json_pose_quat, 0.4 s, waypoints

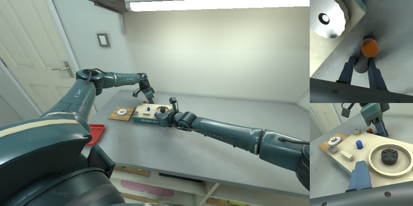R 451 323 65, 18 89 -43, 98 -21 -2, 0. L 581 469 18, 27 -16 -95, 50 86 0, 28. Base. Head 39 34. Camera 97 54 441, 65 52 -55, 62 -78 0
{"right": {"position": [0.451, 0.323, 0.065], "rotation": [0.342, -0.660, -0.527, -0.412], "gripper": 0.000}, "left": {"position": [0.581, 0.469, 0.018], "rotation": [0.153, 0.258, 0.953, -0.040], "gripper": 0.028}, "base": [0.000, 0.000, 0.000], "head": [0.673, 0.589]}

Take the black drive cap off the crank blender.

{"right": {"position": [0.449, 0.321, 0.048], "rotation": [0.330, -0.670, -0.533, -0.397]}, "left": {"position": [0.583, 0.470, 0.019], "rotation": [0.154, 0.257, 0.953, -0.041], "gripper": 0.040}, "head": [0.671, 0.588]}
